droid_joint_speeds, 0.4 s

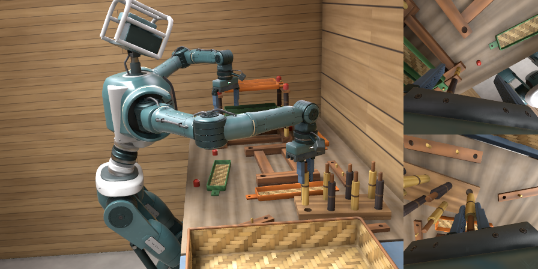R joints 97 68 -97 84 -87 89 -89, 477 -447 930, 0 0 -100, -96 -26 0, 21. L joints 110 46 -96 113 107 -93 7, 401 170 1019, 0 1 -100, -87 -50 0, 110. Torso joints 354. Base. Camera -26 -1527 1478, 17 93 -31, 98 -20 -8

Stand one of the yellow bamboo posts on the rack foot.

[0.05, -0.12, 0.02, 0.60, 0.04, 0.03, 0.01, 1.00, 0.00, 0.00, 0.00, 0.00, 0.00, 0.00, 0.00, 0.00, 0.000, 0.000, 0.000, 0.000]
